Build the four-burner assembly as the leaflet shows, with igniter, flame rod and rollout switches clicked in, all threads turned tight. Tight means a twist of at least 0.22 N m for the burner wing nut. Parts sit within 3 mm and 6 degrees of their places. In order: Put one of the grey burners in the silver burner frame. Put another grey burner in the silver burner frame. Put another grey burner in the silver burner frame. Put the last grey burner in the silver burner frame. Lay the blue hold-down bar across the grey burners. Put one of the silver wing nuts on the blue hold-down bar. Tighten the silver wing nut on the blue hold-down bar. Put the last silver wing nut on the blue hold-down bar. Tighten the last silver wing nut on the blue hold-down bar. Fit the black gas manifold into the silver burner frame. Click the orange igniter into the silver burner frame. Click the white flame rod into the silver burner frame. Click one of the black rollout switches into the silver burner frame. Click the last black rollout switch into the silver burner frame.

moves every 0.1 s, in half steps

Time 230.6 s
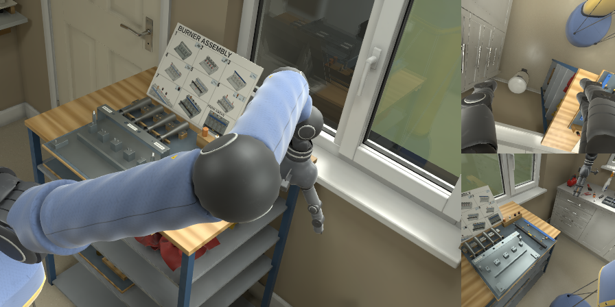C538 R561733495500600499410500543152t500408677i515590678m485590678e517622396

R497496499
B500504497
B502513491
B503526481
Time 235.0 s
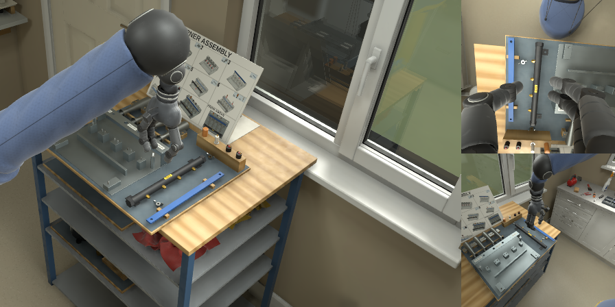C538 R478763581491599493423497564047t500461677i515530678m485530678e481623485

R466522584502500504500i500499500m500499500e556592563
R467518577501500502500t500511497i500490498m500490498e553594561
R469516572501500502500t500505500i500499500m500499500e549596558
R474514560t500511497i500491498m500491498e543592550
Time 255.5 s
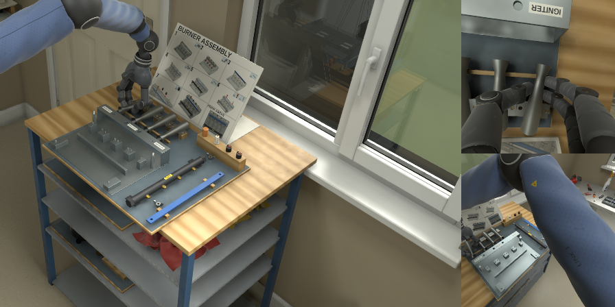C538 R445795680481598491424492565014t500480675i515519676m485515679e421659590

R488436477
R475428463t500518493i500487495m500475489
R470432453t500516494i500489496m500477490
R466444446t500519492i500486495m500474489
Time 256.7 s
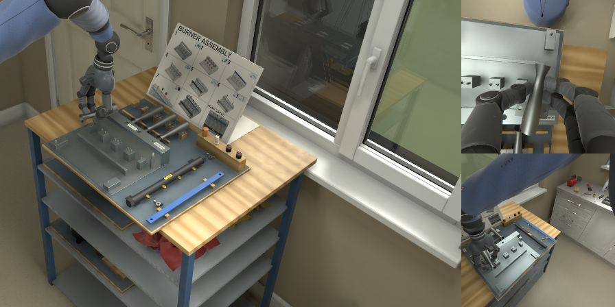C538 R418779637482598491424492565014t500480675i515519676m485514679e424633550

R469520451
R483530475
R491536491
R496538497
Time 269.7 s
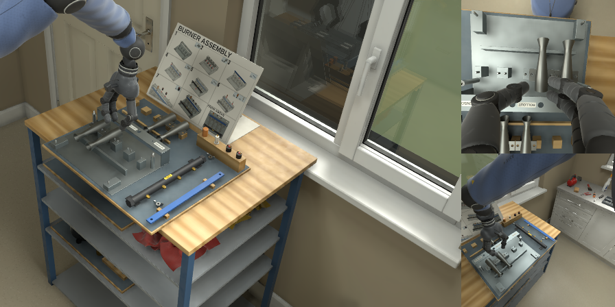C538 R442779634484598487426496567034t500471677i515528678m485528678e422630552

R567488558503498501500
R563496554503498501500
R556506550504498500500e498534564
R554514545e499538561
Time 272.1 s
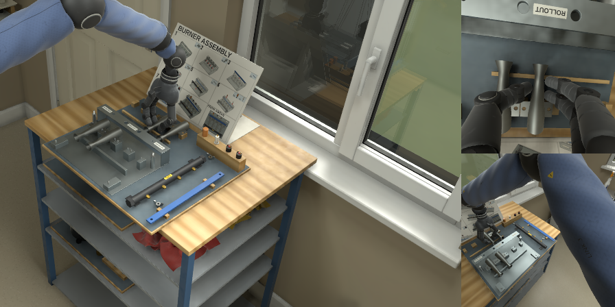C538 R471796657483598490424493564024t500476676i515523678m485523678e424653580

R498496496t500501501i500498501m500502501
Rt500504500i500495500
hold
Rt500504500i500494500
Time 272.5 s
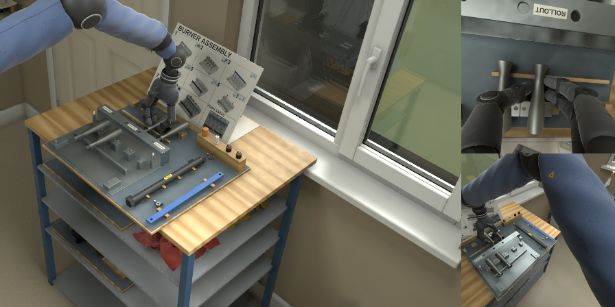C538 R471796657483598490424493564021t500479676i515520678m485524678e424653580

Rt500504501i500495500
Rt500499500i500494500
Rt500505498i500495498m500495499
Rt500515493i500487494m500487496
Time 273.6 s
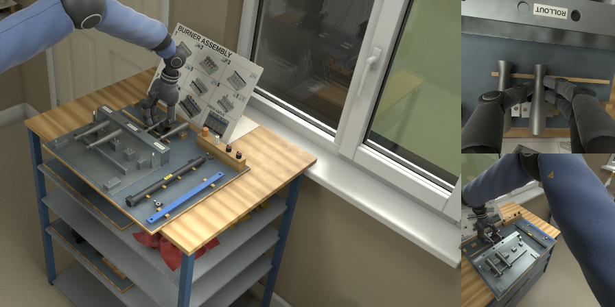C538 R471796657482598490424493564015t500482676i515517678m485522678e424653580

R495452494
R485436479
R474432462
R469438451500502500500
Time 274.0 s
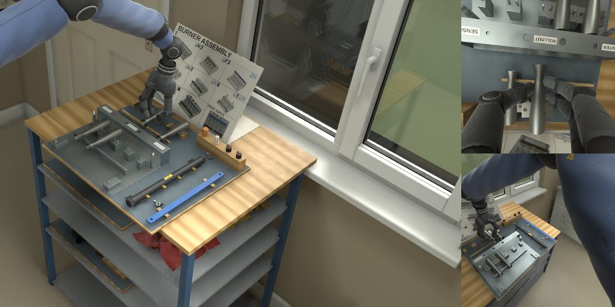C538 R467784652483598491424493565015t500482676i515517678m485522678e423645573

R467450447500502500500
R463468440500502500500e502468450
R457482432e502468445
R448490419500502500500e500466437
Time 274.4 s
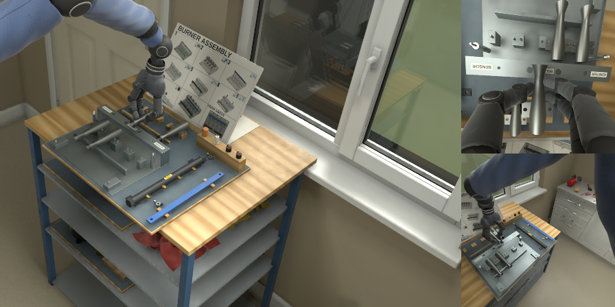C538 R460779641483598492425493566015t500482676i515517678m485522678e423635559

R443494408e502470428
R440496403500502500500e503474422
R437496402500502500500e503476420
R441500409500502500500e501482430
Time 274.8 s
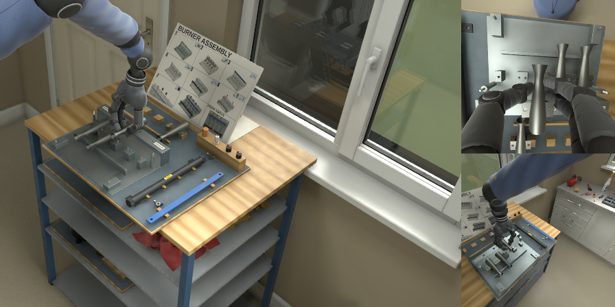C538 R446779618484598493426493567015t500482676i515517678m485522678e422627540

R453508425
R471516452
R484528477
R494538492
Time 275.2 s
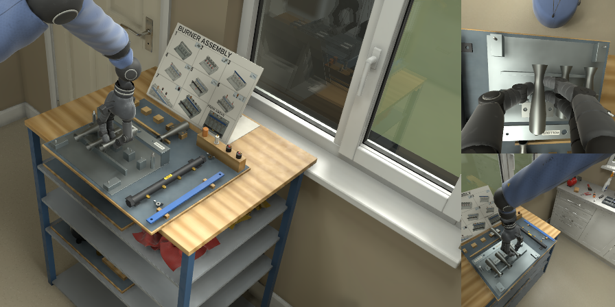C538 R440784610483598493426492567015t500482676i515517678m485522678e423626531

R498540496
R499528498
hold
R496496497
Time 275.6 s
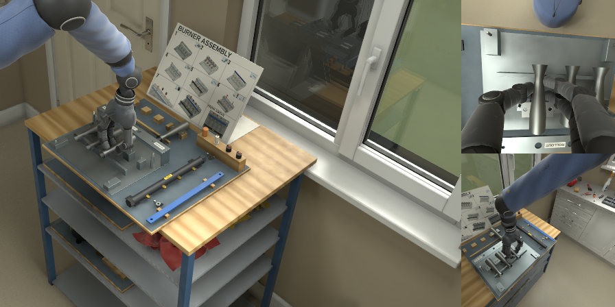C538 R441789610483598492426493567015t500482676i515517678m485522678e426630533

hold
hold
hold
R497502499501502502500
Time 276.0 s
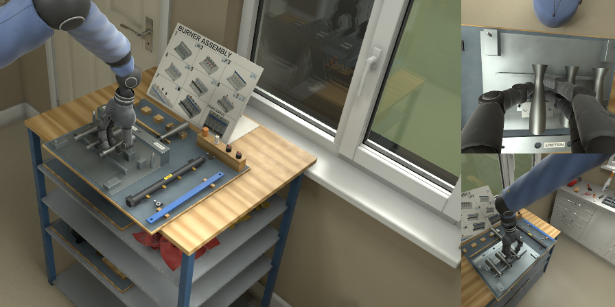C538 R440789610483598493426492567015t500482676i515517678m485522678e426630533

R495508498500502504500
R495510498
R497512499501500502500
R497506499
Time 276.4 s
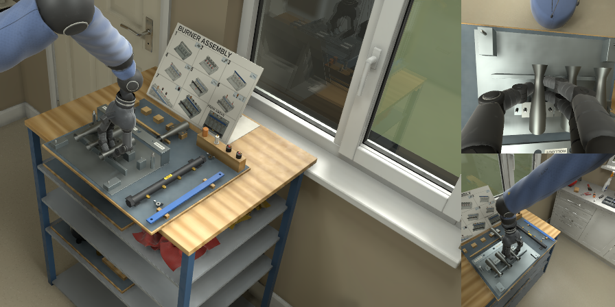C538 R440792610481598493427491568015t500482676i515517678m485522678e428633533

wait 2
Rt500520491i500484494m500484494
R499496498t500507497i500494498m500494498
Rt500499500i500501500m500501500
R498496496500500500500t500498500i500502500m500502500
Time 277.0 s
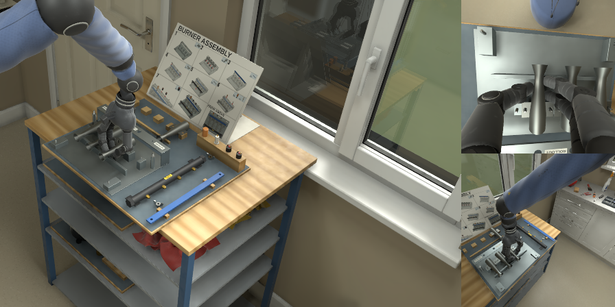C538 R440792610481598493427491568018t500480676i515519678m485523678e428633533

Rt500497500i500503500m500503500
Rt500497500i500503500m500503500
R497494499
R497478499t500494500i500506500m500503500
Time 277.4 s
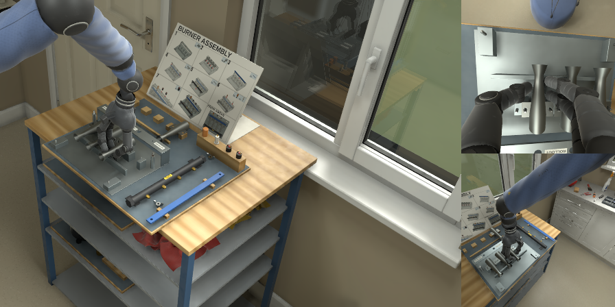C538 R440792610481598493427491568024t500477676i515522678m485526678e428633533

R499462498m500501500e487482502
R503456501t500495501i500505500
R508462507
R524470521
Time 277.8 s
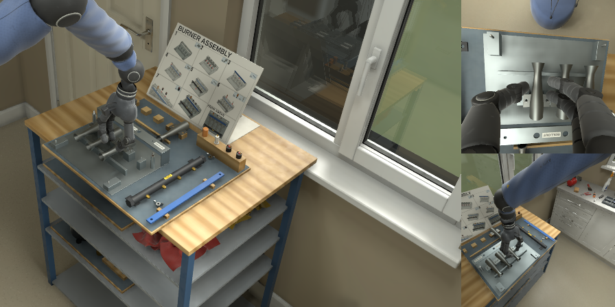C538 R441784611481598493427491568033t500472677i515527678m485527678e424628532

R542474535
R553474547500498500500
R559474551499498498500
R560478553499498498500
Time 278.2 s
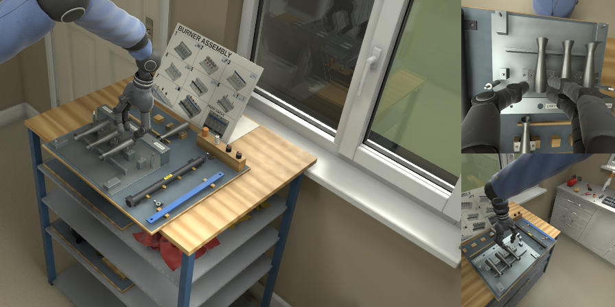C538 R454779622481598492426491567034t500471677i515528678m485527678e424630541

R559486551
R557494547e501528569
R554498545501498497500e499530570
R552506546
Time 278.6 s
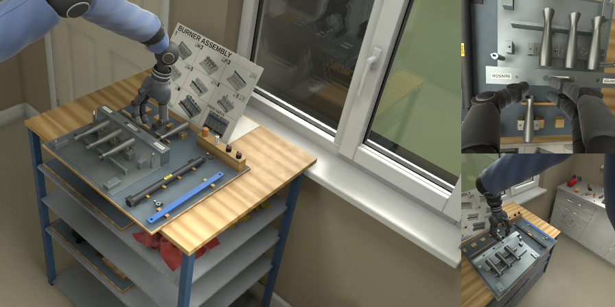C538 R465778631481598491426492566034t500471677i515528678m485527678e423633554

R552514546
R558522549499498498500
R562524552e514574576
R550520542e516570559
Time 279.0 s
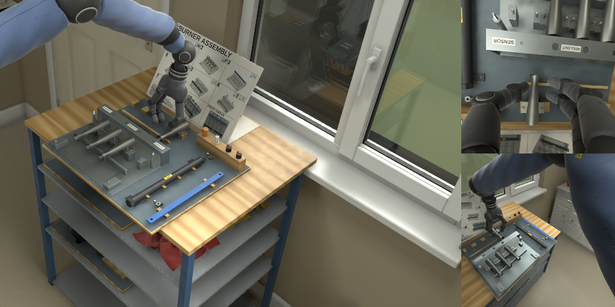C538 R479784643482598490425493565034t500471677i515528678m485527678e425644569

R533514526
R514502511
hold
R496494497
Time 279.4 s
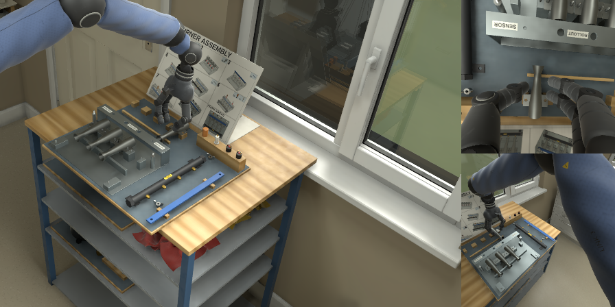C538 R483785646482598490425493565034t500471677i515528678m485527678e426649573

hold
hold
hold
hold
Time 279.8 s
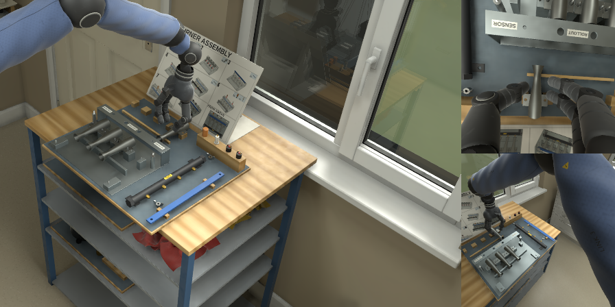C538 R483785646482598490425493565034t500471677i515528678m485527678e426649573

hold
hold
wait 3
R497512495500498500500
R497528495
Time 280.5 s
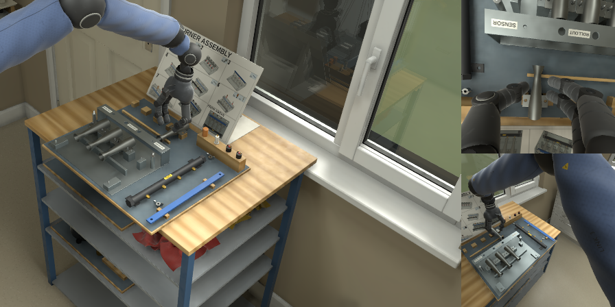C538 R483787645482598490424493565034t500471677i515528678m485527678e426649573

R500536496
R499530498t500503500i500497500m500497500
R496526497502500499500t500507498i500495499m500496499
R496522496t500502500i500497500m500498500
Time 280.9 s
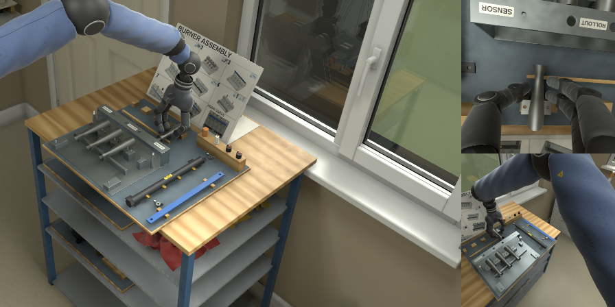C538 R483794646482598490424493565029t500474676i515525678m485525678e428654573

Rt500507498i500495499m500495499
R498500496t500498501i500500501m500500501
Ri500501500
Rt500502501i500497500
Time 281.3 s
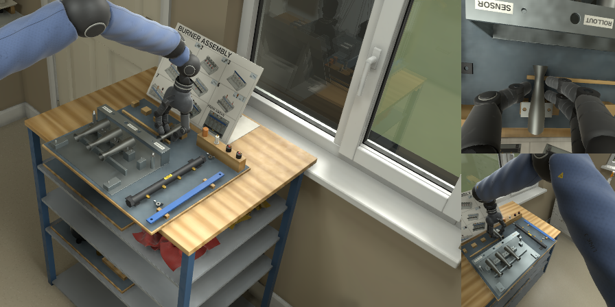C538 R483796645482598490424493565026t500476676i515523678m485524678e429655573

Ri500495500
Rt500505500
Rt500505500i500496500
Rt500505500i500495500
Rt500505498i500496499m500495499
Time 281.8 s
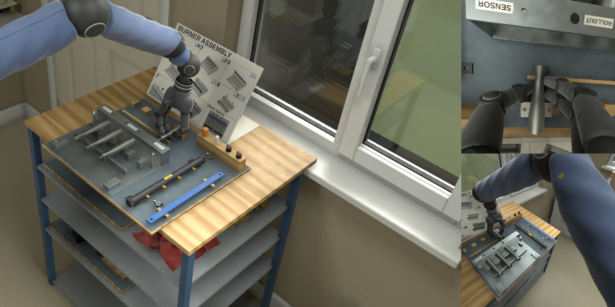C538 R483796645482598491424493565019t500481677i515519678m485524678e429655573

Rt500515493i500488495m500487496
Rt500524487i500480491m500479492
Rt500526486i500478490m500478491
Rt500527487
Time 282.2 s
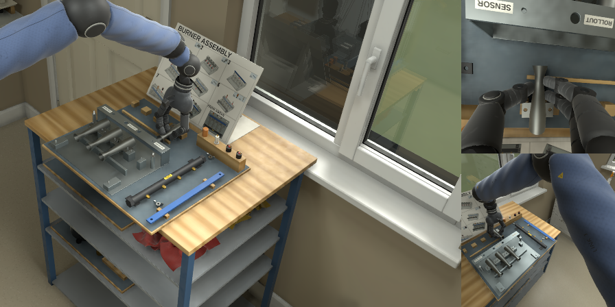C538 R483796645482598490424493565014t500483676i515517677m485522678e429655573

Rt500526487i500478491m500478492
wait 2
R496474497
R496452496
R487436479
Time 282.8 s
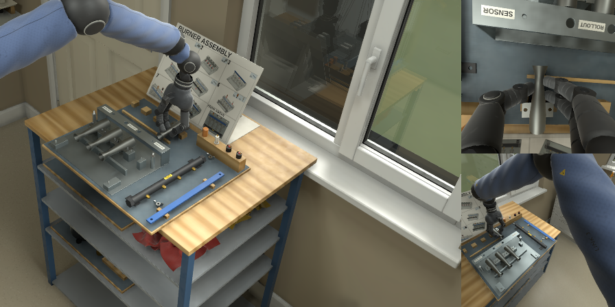C538 R483793645482598491424493565014t500483676i515517678m485522678e428652572

R477434462
R470438453
R466448446e493458454
R459466436500502500500e494458447
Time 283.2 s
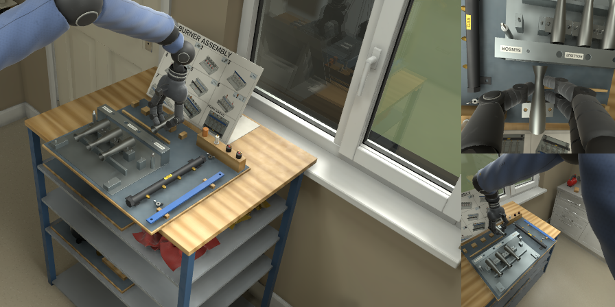C538 R478781638483598491424492565014t500483676i515517678m485522678e426641560

R454480427e495462440
R448490414500502500500e488456441
R442492406e486454436
R436494400502502499500e488460423
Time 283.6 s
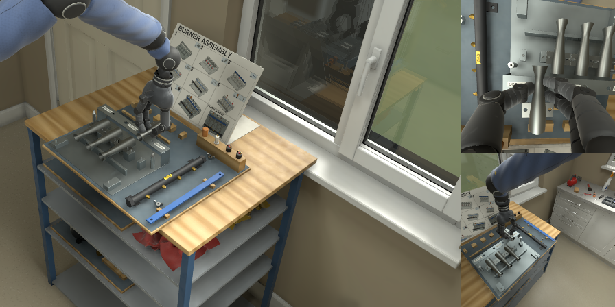C538 R466777619483598492425493566014t500483676i515517678m485522678e423629544

R435496396e492470417
R444502407501502502500e495480428
R457508428501502502500
R473520455
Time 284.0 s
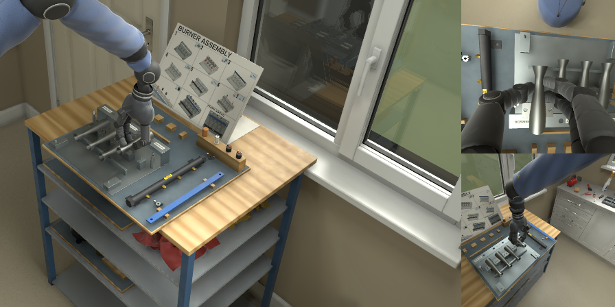C538 R454778601484598494426492567014t500483676i515517678m485522678e420622527

R485530479
R495538494
R496538497
R497526499
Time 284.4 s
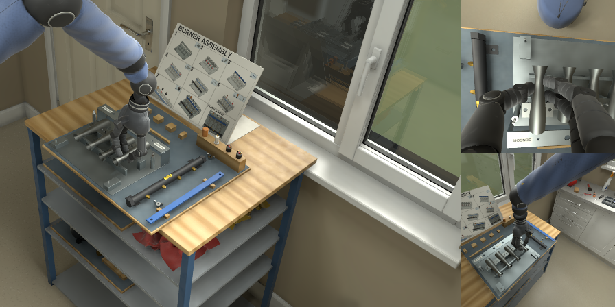C538 R453787598483598494426491567014t500483676i515517678m485522678e423626527

hold
R498496496
hold
hold
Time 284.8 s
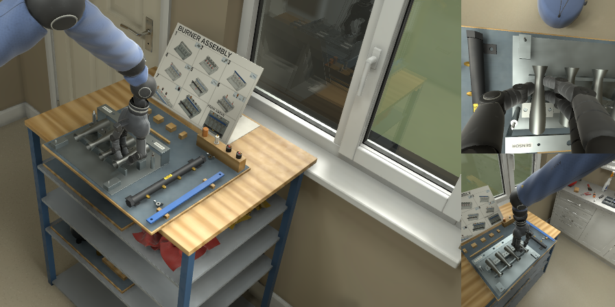C538 R453788598483598494426491567014t500483676i515517678m485522678e424627527

hold
hold
R497498499
R496502500501500502500
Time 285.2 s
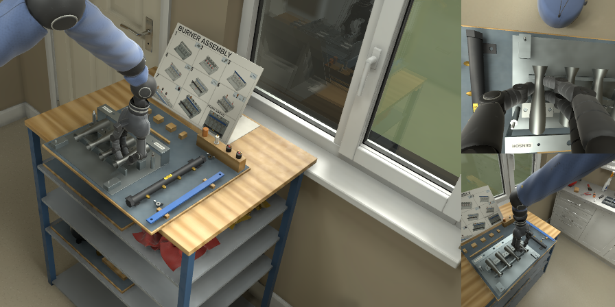C538 R453788598483598494426491567014t500483676i515517678m485522678e424627527

R495510503503502505500
R495514503
R497514499
R499506498
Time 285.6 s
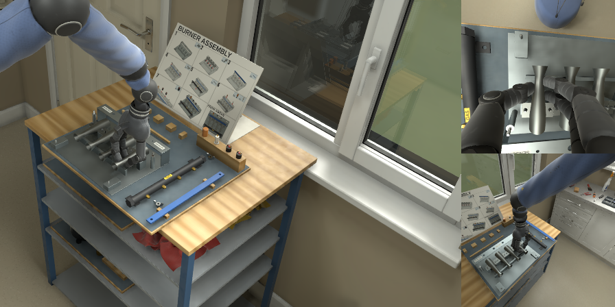C538 R452792599480598495427489567014t500483676i515517678m485522678e426631527

hold
hold
Rt500519491i500483493m500483493
Rt500507497i500494498m500494498
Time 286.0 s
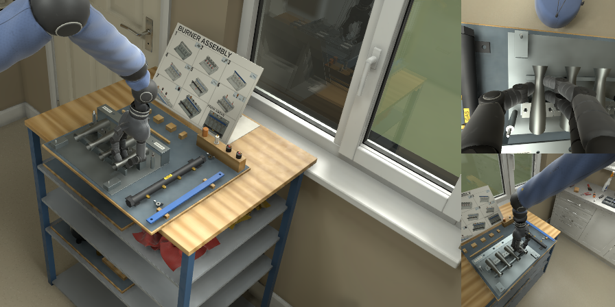C538 R452792599480598495427489567014t500483676i515518678m485522678e427631527

Rt500499500i500501500m500501500
Rt500498500i500502500m500502500
Rt500497500i500503500m500503500
Rt500497500i500503500m500503500
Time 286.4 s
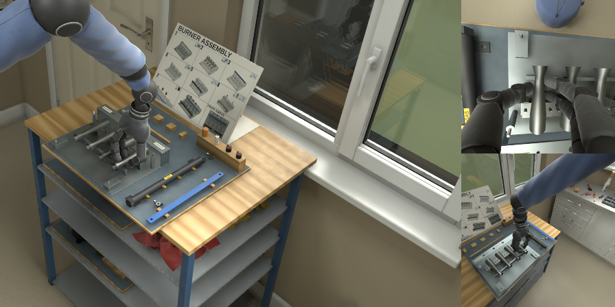C538 R452792599480598495427489567020t500480676i515520678m485525678e427631527

Rt500497500i500503500
Rt500496500i500503500m500500499
R496482497m500498500
R496462497t500497501
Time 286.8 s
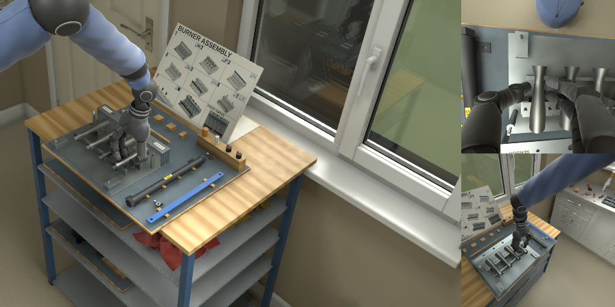C538 R452790599480598495427489567026t500476676i515524678m485525678e426630526

R499450498i500501500
R499452498e484480504
R497464499
R497482499
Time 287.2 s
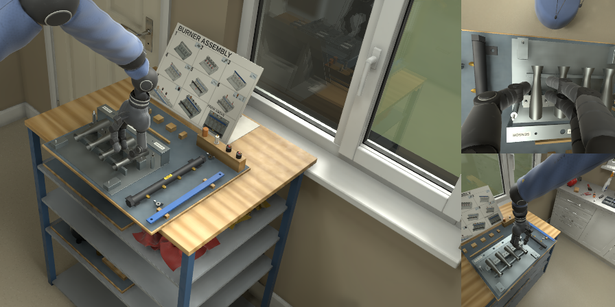C538 R452782599481598495427489567028t500474677i515524678m485525678e422624525

hold
hold
R498496496
Rt500499500
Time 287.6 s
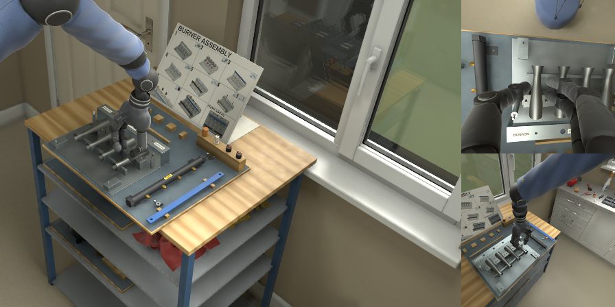C538 R452782599480598495427489567028t500474677i515524678m485525678e422624525

Rt500490503i500510503m500509503
Rt500469507i500531506m500531506
Rt500452504i500549503m500546503
Rt500448497i500550498m500554497
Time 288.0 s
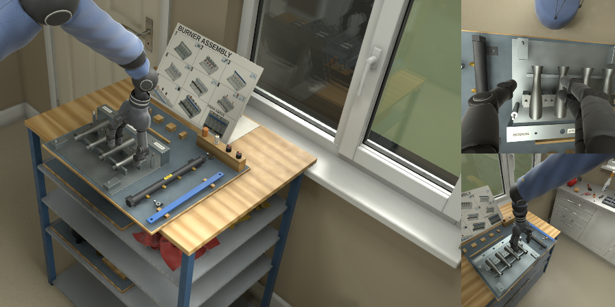C538 R452782599481598495427489567102t500436683i515562684m485560684e422624525

Ri500538494m500539494
Rt500480494
hold
hold
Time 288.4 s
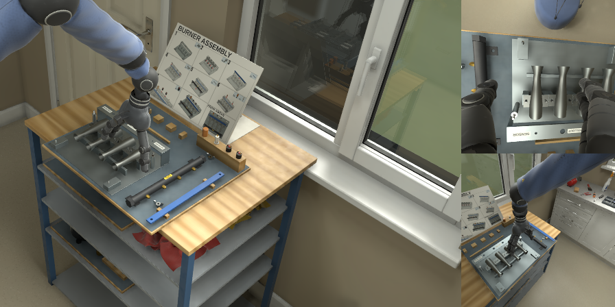C538 R452782599481598495427489567152t500409677i515589678m485590679e422624525

R508496489t500503500i500497500m500497500
R518496482501498497500t500512500i500488500m500488500
R523496479t500512500
R523498479500500496500t500510499i500490499m500490499
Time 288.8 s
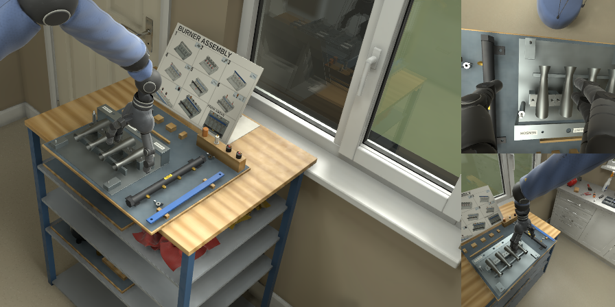C538 R455782596481598495426489567138t500419677i515579679m485580679e421624524

R523498479502500495500t500507499i500490499m500490499
R523496479t500506500i500489500m500489500
R525496478501500497500t500506500i500488500m500488500
R525496478500500496500t500506500i500488500m500488500
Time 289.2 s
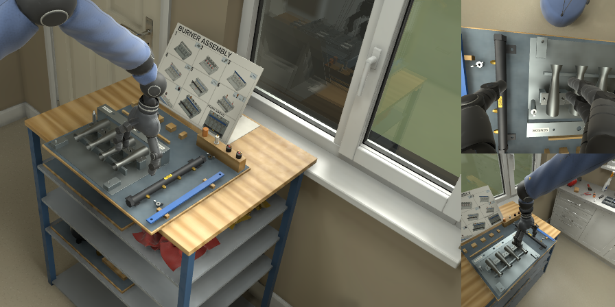C538 R462782592484599496426491567114t500428677i515565678m485565678e421623522

R522498478502500495500t500507500i500488500m500489500
R521498478502498495500t500508500i500488500m500488500
R522498478t500508500i500488500m500488500
R523496479501500497500t500509500i500488496m500488497
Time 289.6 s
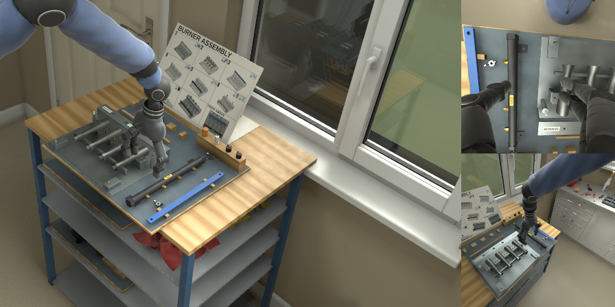C538 R466782588487599496425493566094t500436677i515552678m485553678e421623520

R523496479500500496500t500509500i500488491m500488492
R524498477500500496500t500510500i500487484m500487485
R523498479500500496500t500509500i500488486m500488485
R523500479t500511494i500489491m500490490
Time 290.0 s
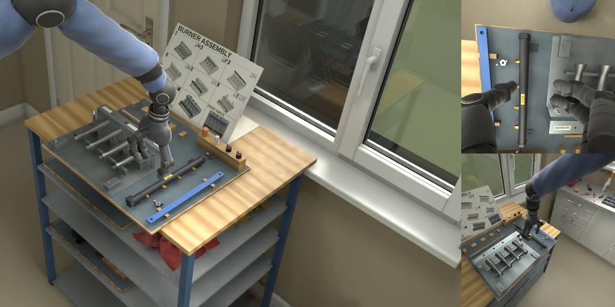C538 R472782583490599496425495566062t500449677i515533662m485534662e421623519

R523500479500498496500t500512489i500490497m500490496
R523500479502498495500t500512485i500494499m500494499
R523500479t500512487i500495500m500495500
R522500478501500497500t500509492m500497500
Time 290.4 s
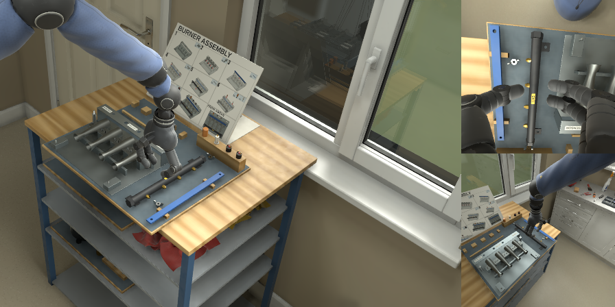C538 R478783579492600497424496565037t500466660i515525660m485526660e421623518

R522500478500500496500t500507497e507508505
R523500479502500495500t500506500e507508505
R523500479t500505500m500499500
R523500479501500497500t500504500
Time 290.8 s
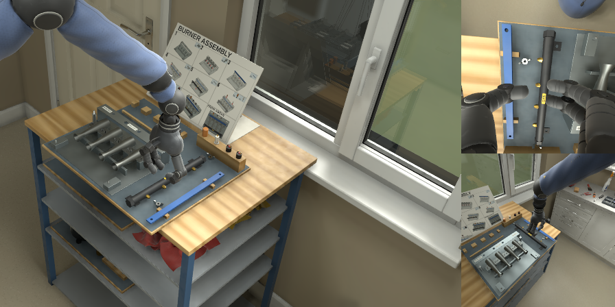C538 R483784575494600498424497565029t500473659i515524660m485524660e421623517

R522500478500500496500
R522500478502500495500
R523500479
R523500479500498496500
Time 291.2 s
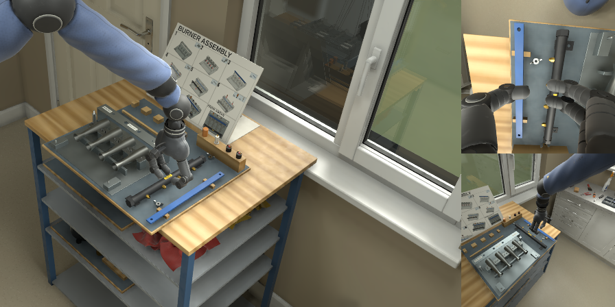C538 R489784571497600498424499565027t500474659i515524660m485524660e421624516

R523502479500498496500
R521502480
R523500479501500497500
R523500479502500495500
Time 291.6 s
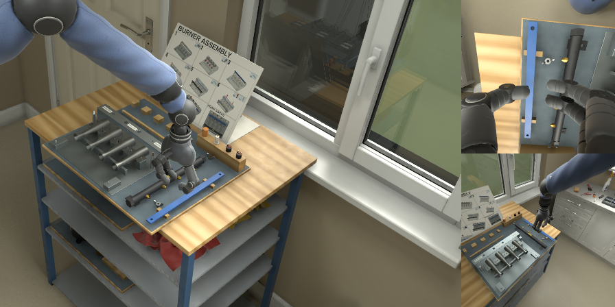C538 R494785567499600499424500564027t500474659i515524660m485524660e422625515

R521500480
R518500482500500496500
R510498488
hold
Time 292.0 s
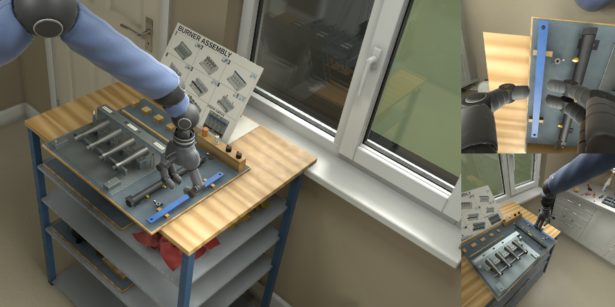C538 R498786564501600499424502564027t500474659i515524660m485524660e423625514

hold
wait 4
R498498501
hold
hold
